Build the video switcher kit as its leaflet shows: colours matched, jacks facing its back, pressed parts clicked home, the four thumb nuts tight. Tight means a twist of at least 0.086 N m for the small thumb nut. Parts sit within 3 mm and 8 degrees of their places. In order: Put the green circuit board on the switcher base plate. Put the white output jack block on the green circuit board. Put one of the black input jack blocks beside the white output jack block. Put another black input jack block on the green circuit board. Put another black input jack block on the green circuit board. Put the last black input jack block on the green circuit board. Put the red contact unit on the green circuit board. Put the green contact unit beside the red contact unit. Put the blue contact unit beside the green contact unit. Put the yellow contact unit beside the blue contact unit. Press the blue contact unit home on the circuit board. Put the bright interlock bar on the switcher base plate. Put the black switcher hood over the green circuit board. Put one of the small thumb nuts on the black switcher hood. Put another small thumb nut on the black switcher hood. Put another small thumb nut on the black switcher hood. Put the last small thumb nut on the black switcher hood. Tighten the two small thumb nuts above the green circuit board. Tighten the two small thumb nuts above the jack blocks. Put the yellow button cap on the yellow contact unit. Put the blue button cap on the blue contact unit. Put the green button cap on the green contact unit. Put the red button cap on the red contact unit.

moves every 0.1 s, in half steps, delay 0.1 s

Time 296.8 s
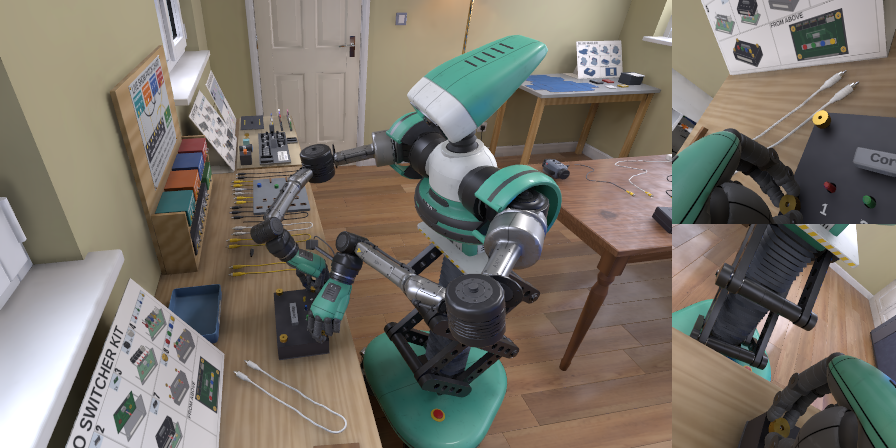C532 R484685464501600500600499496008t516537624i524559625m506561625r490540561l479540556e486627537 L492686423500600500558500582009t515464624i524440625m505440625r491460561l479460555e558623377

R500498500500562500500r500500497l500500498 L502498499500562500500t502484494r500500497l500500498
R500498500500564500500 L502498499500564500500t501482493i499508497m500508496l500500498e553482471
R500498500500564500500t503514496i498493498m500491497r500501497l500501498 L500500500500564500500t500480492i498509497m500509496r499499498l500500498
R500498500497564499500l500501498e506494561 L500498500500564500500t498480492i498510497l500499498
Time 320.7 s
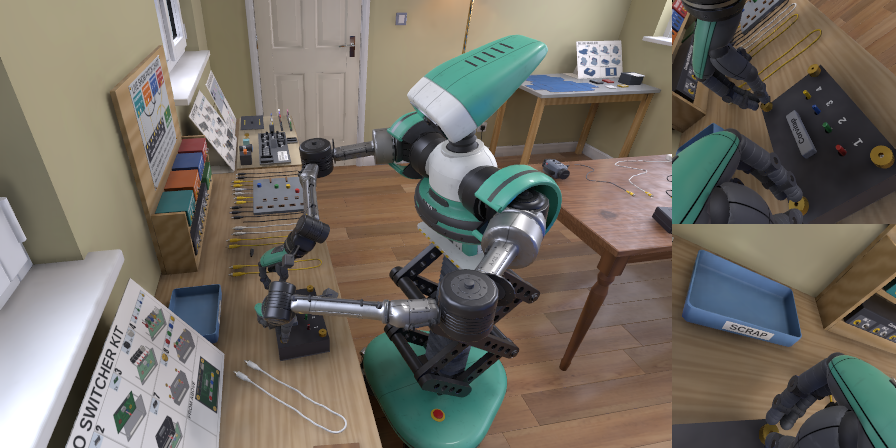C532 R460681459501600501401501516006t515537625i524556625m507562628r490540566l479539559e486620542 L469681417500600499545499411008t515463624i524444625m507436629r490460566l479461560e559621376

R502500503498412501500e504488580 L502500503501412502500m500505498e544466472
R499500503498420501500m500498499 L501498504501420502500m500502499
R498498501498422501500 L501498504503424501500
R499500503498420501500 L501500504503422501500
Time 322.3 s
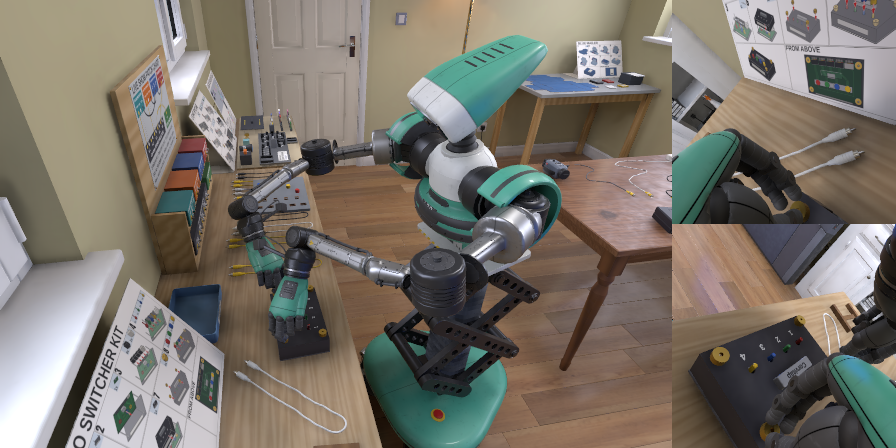C532 R459681460500600499576499434004t515537625i524556625m507557625r490540566l479539559e486627537 L468681419499600500509500600005t515463624i524444626m506443625r490460566l479461560e538620396

R502520499503504501500 L504522502499504498500
R501518502503560501500e498508567 L504520499499560498500e528492463
R499512506501594502500e501502607 L504510502499594498500e549478437
R499512506502608499500t500500499m500503502e507494612 L506510501499608498500e562478428
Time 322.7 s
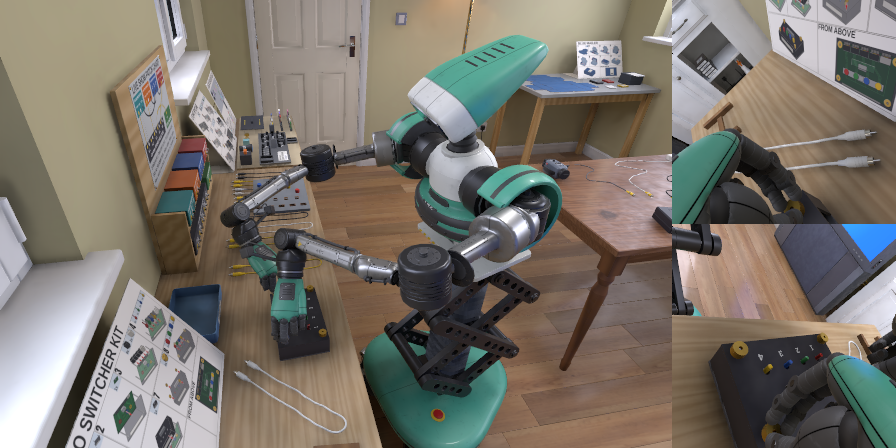C532 R459682459500600500568499426003t515537625i524556625m506555624r490540566l479539559e487627545 L469683419499600500521500598003t515463624i524444626m506446623r490460566l479461560e542618391

R501512504502608499500e511486597 L504508499499608498500m501496503e569484431
R499512503502598499500e508478572 L505508497499598498500m501494504e568490441
R499510503499588498500m500503503e507472549 L505508497500588500500m501493504e561494451
R501510502499582498500m500504503e503464529 L502508496502582499500t499500500m500492504e558496460
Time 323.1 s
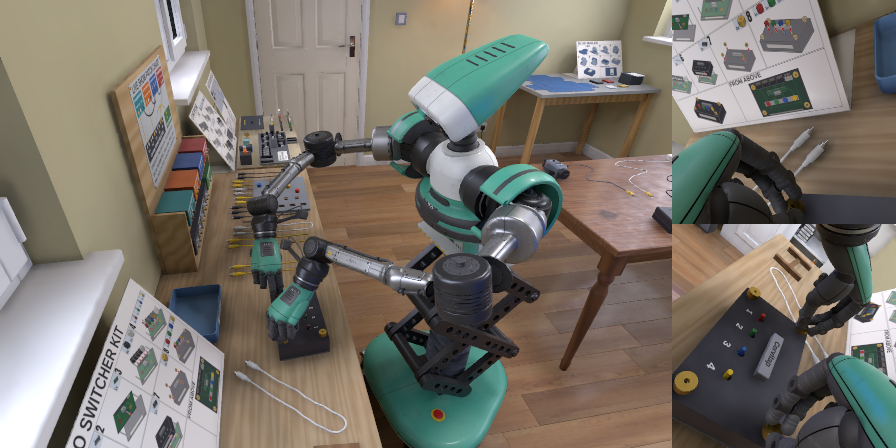C532 R459683459500600500501500400003t515537624i524556625m506555623r490540566l479539559e488622561 L469683419499600499581501559003t516463624i524443626m506447623r490460566l479461560e555615379

R502510503501580497500m500504504e500470514 L502508496501580497500m500492505e550496468
R501512502501578497500e498484501 L502508496499578498500m500491505e542496476
R501512502502578499500m500504504 L501510494500578500500m501490505e534496482
R501512502502578499500m500505504 L501510494502578499500i500501499m501490505
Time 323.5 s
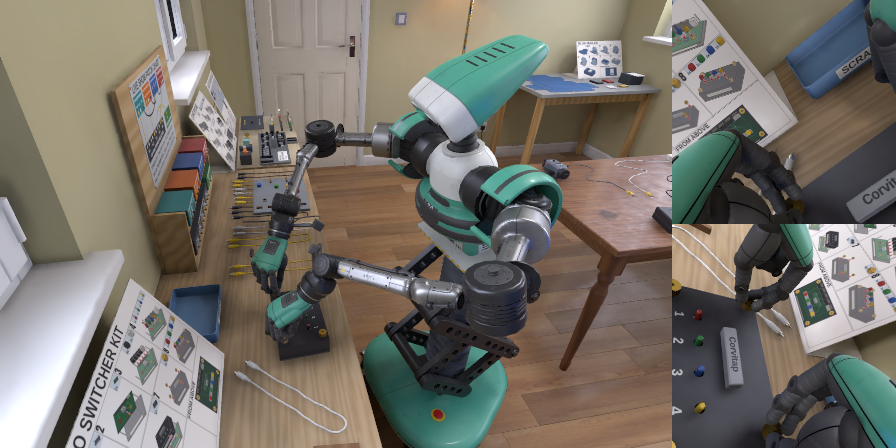C532 R460682459500600500452500412003t515537624i524556625m506555624r490540566l479539559e488618562 L470683419500600499599500512003t515463624i524443626m506447623r490460566l479461560e562614374

R500514500502576499500 L500510493500576500500m501489505
R500514500501576497500m501505503 L498512494500574500500m501489506
R500514500501576497500m501506503 L497512495499574498500m501489506
R500514500502576499500e492510440 L497512495499576498500m501488506e480524509
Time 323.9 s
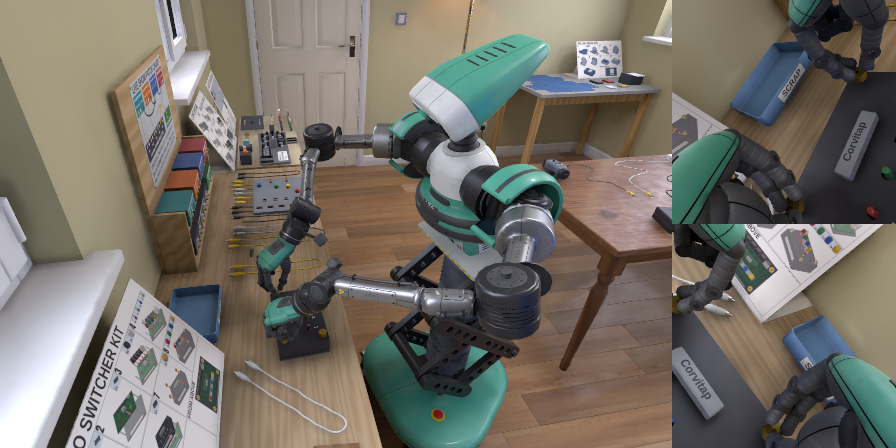C532 R460682459500600499410500456003t515537624i524556625m506555625r490540566l479539559e487621554 L470683418500600499588500453003t515463624i524444625m506446624r490460566l479461560e565615373

R499514498502578499500m500506503e494510431 L497512495502578499500i500500501e471528518
R499514498501588497500m500506503e497516422 L495512496502588499500m501487506e454534529
R499514498501600497500m500507503e503522410 L495512496499600498500m501487506e434536545
R497514499501610497500e509528401 L494512499499610498500i499501500m501487506e416530565
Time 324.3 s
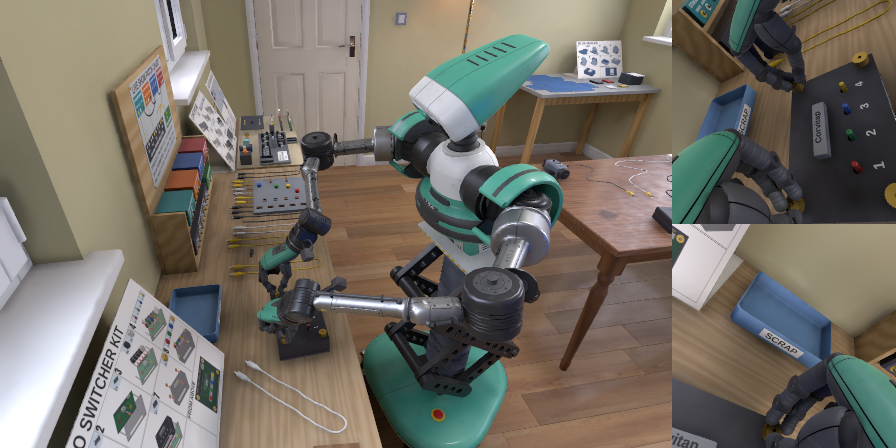C532 R460682459500600499400500506004t515537624i524556625m506556625r490540566l479539559e486622543 L470683417500600499554500416004t515463624i524443626m506445625r490460566l479461560e559618376

R497514499501612497500e517522401 L496512501501612497500m500487505e407518586
R498504501502570499500e511506439 L497504502501570497500i499501499m500486505
R501490502503508501500 L498490504502510499500
R499488503501450502500m500508504 L501486504500450500500m501486505
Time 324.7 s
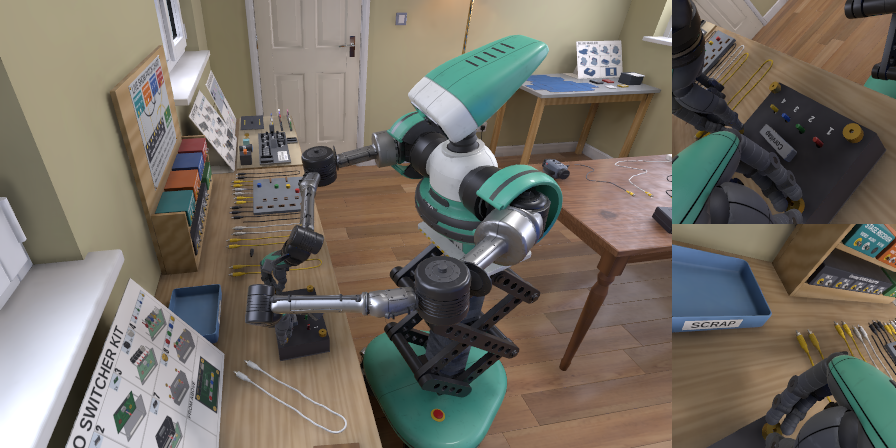C532 R460682458501600500426501568004t515537624i524556625m506556624r490540566l479539559e488625525 L469683417500600500489500401005t515463624i524443626m506444625r490460566l479461560e544622389

R499490503498410501500e486472578 L502490503500410500500e575484433
R502494503498394501500m500497499e489472597 L504496502501394502500m500507497e584476432
R502496503498390501500m500494497 L504496502501390502500i501500500m500511496e573458447
R502500503498400501500 L505500504503400501500m500511496e554444465
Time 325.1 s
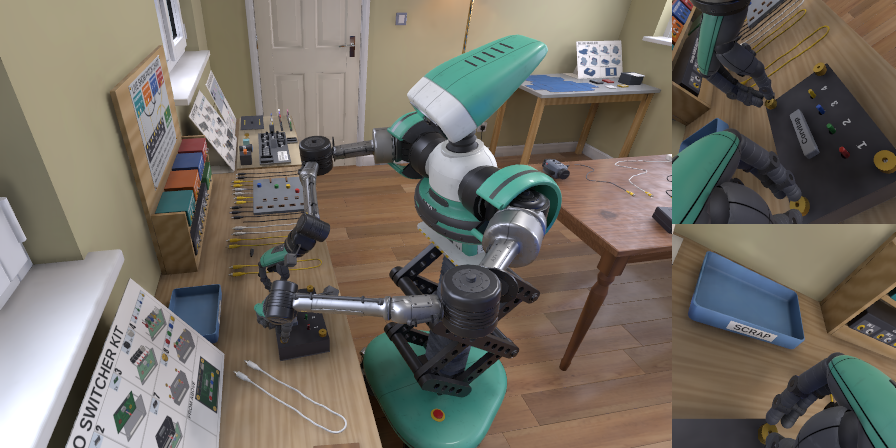C532 R460680459501600501402501521007t515537624i524556625m506563628r490540566l479539559e486620538 L469681417500600498541498409010t515463624i523444625m507432629r490460566l479461560e556619378

R498498501498416501500 L501498504504416502500
R498498501498428501500m500499500 L501500504502428503500
R500500500497432499500m500499500e509492552 L502500503501432502500e502450503
R501498502497432499500 L502498503503432501500
